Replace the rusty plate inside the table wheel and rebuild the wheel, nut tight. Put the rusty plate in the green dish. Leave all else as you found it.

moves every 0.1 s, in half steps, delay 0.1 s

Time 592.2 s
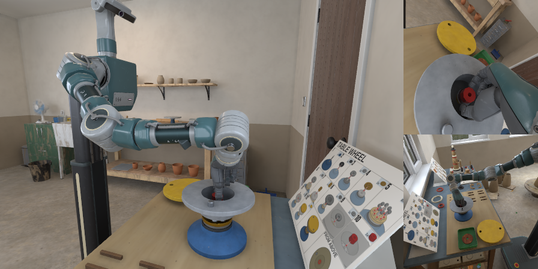C509 R513564380500600500489500599024t515519625i515574626m506543574r490540566l479539559e440518381

R497496501499398502500
R496496502499434502500
hold
R494500501498494499500
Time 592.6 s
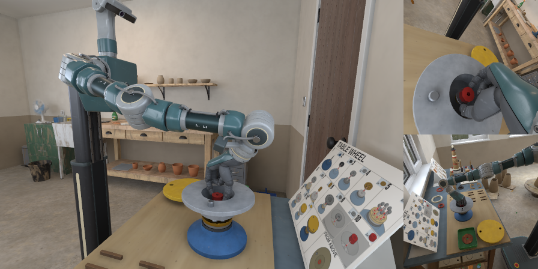C509 R514563381500600501436499577024t515519625i515574626m506543574r490540566l479539559e458504391

R494500501
hold
hold
R496498507500504500500t500506500i500494500
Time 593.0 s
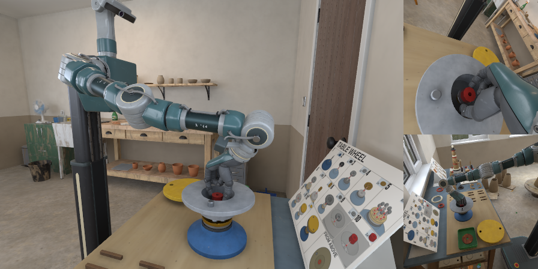C509 R514563380500600500435500576024t515519625i515574626m506543574r490540566l479539559e458504391

R493498507500506500500t500511500
R494498506500510500500t500506500i500494500
R495498504500518500500t500505500i500494500
R497500505498538499500t500504499i500495499
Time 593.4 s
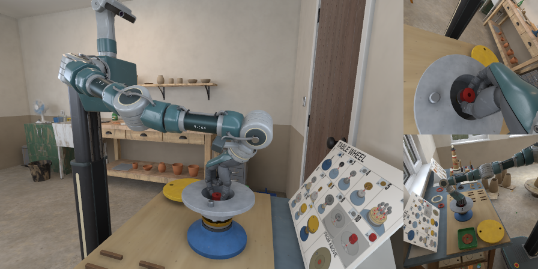C509 R513563381500600500439500579016t515525625i515569626m506543574r490540566l479539559e457506390

R497500505498560499500t501511497i501489497m500500498r500501498l500500498
R495500504500584500500t502518495i502484495m500500497r500500497e431550455
R495500504500600500500t503519494i502484495m500500497l501500497
R495500504500610500500t503520494i502484495m500500497r500500497
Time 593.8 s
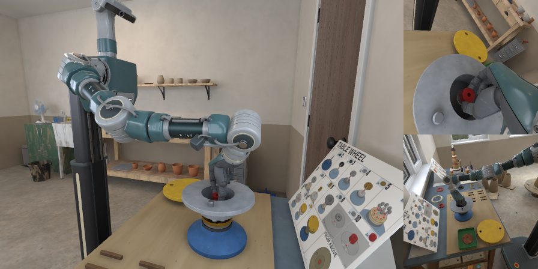C509 R513563381500600500481500598014t514526624i515566625m506543572r490540564l478539558e448513384

R497500505498612499500t504519495m500500497r500500497l501501498
R497500505498612499500m500500497r500500497l501501498
R497500505498612499500m500500497r500500497l500500498
R497500505498612499500t505519495m500500497l500500498
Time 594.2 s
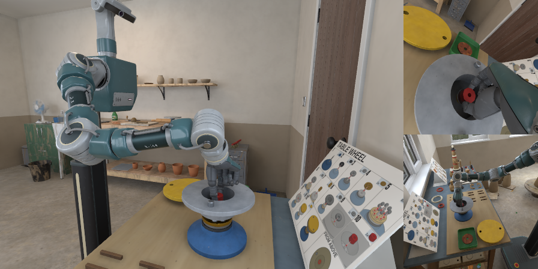C509 R513563380500600499555501584013t513527624i515566625m506543568r490540560l479540555e427526377

R497500505498612499500t506519495m500500497r500501497l500500498
R499500506498612499500
R499500506498612499500t506518495i503482495m500501498l500501498
R500500507498612499500e490546550
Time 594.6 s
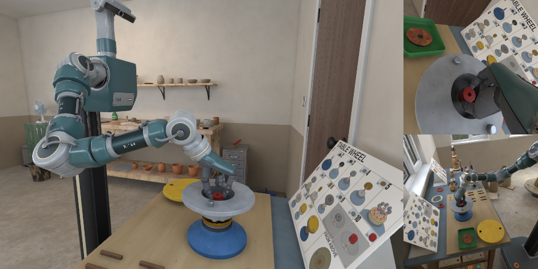C509 R513563380500600500598500521013t513528624i515568625m506543565r490541557l479540553e412535378

R500500507498612499500t505517495m500501498r499501499
R500500507497612501500
R499502506497612501500
R499500506497612501500r500502499l500501499
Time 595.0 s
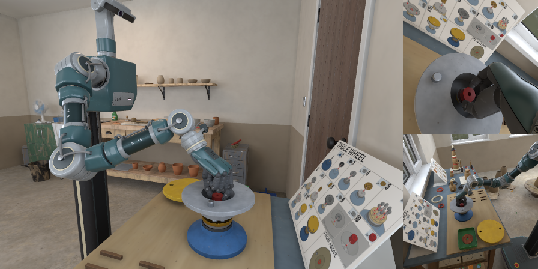C509 R513563380501600501584500446013t514528624i515568626m506545563r490542557l478541551e412544389

R499500506496612502500
R500502507498612503500
R500502507498610503500
R499500506498606503500e588472559
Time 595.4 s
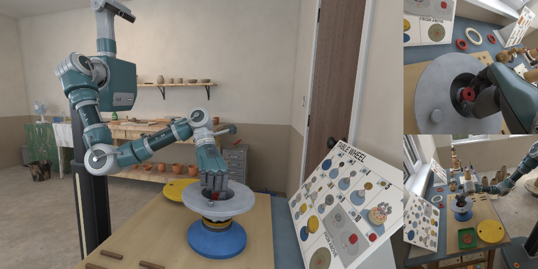C509 R513564380501600501522500402013t515528624i515568626m506545563r490543556l478542550e426547405

R500500504497602501500e587464561
R500498500497604501500e597454598
R499498502499606502500e608434619
R499500509500578504500i502485496e585436588
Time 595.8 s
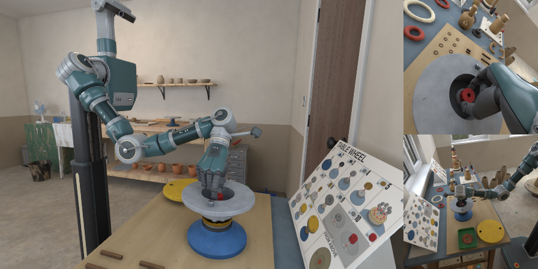C509 R513564380502600500451501413014t515526624i516566625m506545563r490543556l478542550e443541420

R499500509498536503500e542462538
R499500506
Ri502483495
hold
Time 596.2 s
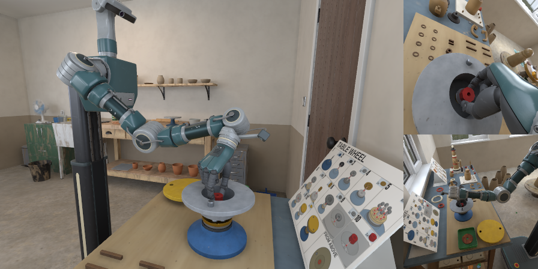C509 R512564380500600500431500428014t516527624i516567626m506545563r490543556l478542550e454533431

R500500504500498500500t502512497i501489497
R501500503500492500500t500503499i500497499
R501500503500476500500t500499500i501501500e482518484
R500500500500442500500t500498500i501501500e448544451
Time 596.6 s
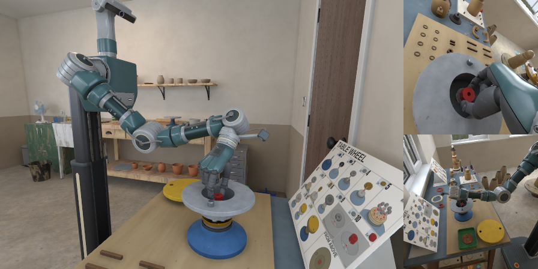C509 R513564380500600500434500425015t516527624i515568626m506545563r490543556l478542550e454533431

R499500502502412501500t500497500i501501500e421560434
R498500503502394501500t499497500i500501500
R500498504503392499500t499494500i500505500m500499503r500499502l500499501
R500496504501392498500t499496500i500504500m500499506r500496504l501498505e417538444
